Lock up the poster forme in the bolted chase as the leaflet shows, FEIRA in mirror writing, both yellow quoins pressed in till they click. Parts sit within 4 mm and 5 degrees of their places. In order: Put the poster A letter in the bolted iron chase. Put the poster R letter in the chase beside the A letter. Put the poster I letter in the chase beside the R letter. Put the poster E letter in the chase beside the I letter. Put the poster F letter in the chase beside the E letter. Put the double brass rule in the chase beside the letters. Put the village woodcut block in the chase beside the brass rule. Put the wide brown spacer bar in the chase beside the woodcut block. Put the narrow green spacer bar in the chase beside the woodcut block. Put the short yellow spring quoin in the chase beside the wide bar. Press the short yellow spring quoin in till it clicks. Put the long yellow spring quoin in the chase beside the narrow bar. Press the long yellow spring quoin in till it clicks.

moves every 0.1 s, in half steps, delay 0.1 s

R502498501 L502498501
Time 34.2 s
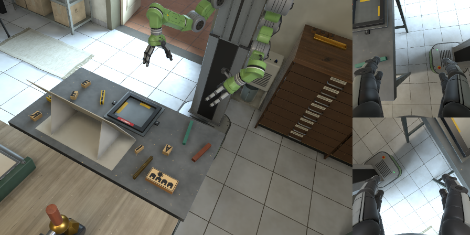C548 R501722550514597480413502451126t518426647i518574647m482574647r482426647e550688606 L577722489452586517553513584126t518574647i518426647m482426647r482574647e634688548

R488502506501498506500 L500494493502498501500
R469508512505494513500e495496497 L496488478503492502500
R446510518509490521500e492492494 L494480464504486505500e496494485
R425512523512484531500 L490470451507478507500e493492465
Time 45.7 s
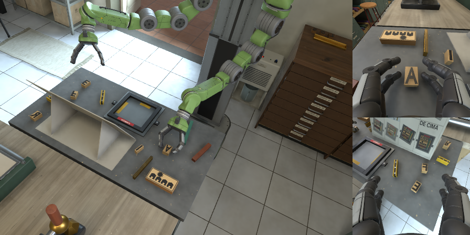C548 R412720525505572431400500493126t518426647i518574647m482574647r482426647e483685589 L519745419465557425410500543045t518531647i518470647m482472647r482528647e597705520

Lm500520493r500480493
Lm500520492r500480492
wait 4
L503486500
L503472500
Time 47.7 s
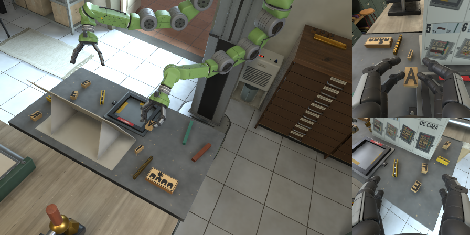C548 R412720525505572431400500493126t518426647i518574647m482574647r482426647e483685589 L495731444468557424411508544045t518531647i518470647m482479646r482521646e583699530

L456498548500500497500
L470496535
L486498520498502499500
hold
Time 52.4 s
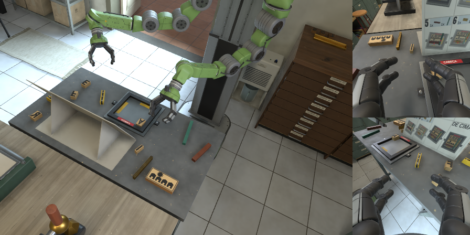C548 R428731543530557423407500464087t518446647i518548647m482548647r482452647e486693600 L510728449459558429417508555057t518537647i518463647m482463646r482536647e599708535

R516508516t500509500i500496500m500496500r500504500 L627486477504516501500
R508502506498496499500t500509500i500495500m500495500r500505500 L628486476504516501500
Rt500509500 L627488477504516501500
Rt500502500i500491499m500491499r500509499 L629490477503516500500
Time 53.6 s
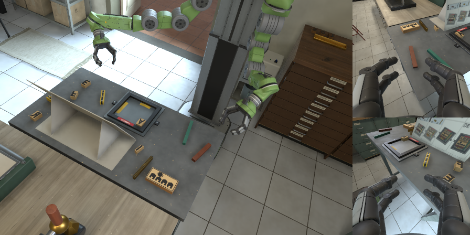C548 R431733547536553423410500457057t518463646i518536646m482536646r482464646e485692602 L589720438436560452441502581058t518537647i518463647m482463646r482536647e636714539

L580494498502510501500
L560498498
L534500500501502498500
L514500500
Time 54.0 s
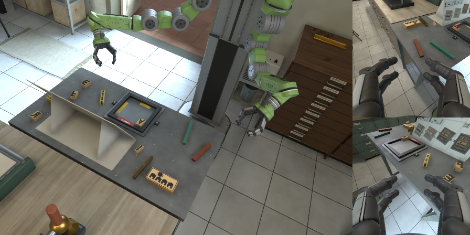C548 R431733547536553423410500457057t518463646i518537646m482537646r482464646e485692602 L606719438432560457446500584058t518537647i518463647m482463646r482536647e641711536

hold
hold
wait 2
L500500500
hold
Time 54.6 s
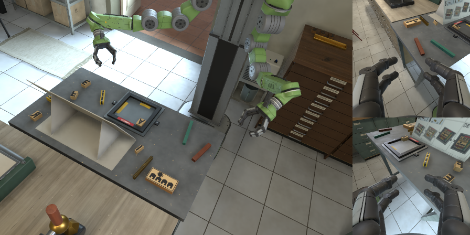C548 R431733547536553423410500457057t518463646i518537646m482537646r482464646e485692602 L607720438433560457447500585058t518537647i518463647m482463646r482536647e641711535

L502500501
hold
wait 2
B501496502
B503490507
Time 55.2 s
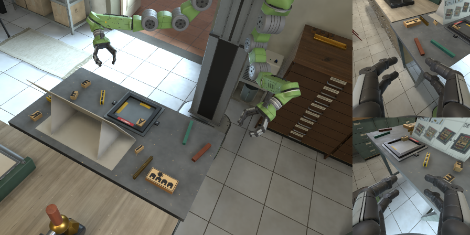C548 R431733547536553423410500457057t518463646i518537646m482537646r482464646e485692602 L607720438433560457447500585058t518537647i518463647m482463646r482536647e641711535

B506483512
B508476516
L496500502500500500500 B510468520
B512462525
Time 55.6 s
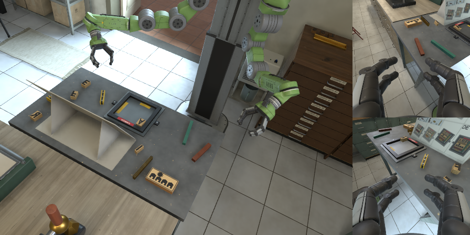C548 R427732543538553424411500455057t518463646i518537646m482537646r482464646e478693599 L606720439434560456444500583058t518537647i518463647m482463646r482536647e637711537

B514457529
B516452532
B518447535
B519444537
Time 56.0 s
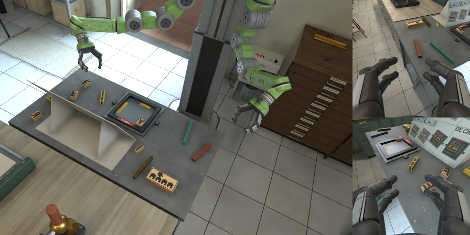C548 R413733531545553428415500447057t518463646i518537646m482537646r482464646e460692592 L600720443438560450437500578058t518537647i518463647m482463646r482536647e623711543

B520440540
L499498502 B521438542
L499498502 B522437543
B523436543
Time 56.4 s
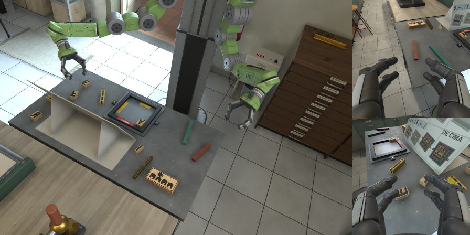C548 R396733513553553434422500438057t518463646i518537646m482537646r482464646e436692579 L592720447444560443429500570058t518537647i518463647m482463646r482536647e604711550

B522435542
B521437542
B521439541
B520442539
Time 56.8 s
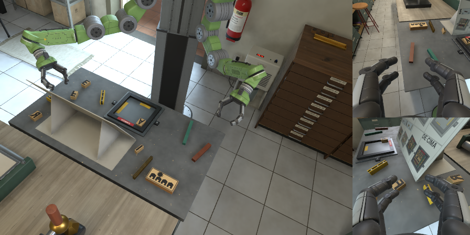C548 R380733491561553441430500428057t518463646i518537646m482537646r482464646e412692561 L583720450452560437421500561058t518537647i518463647m482463646r482536647e582711554

B519445536
B517450534
B515454531
B513459527
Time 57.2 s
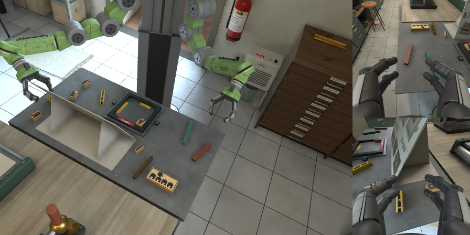C548 R369733471567553448438500421057t518463646i518537646m482537646r482464646e393693544 L575720452459560432414500552058t518537647i518463647m482463646r482536647e563711555

B511465522
B509472519
B507479515
B505486509
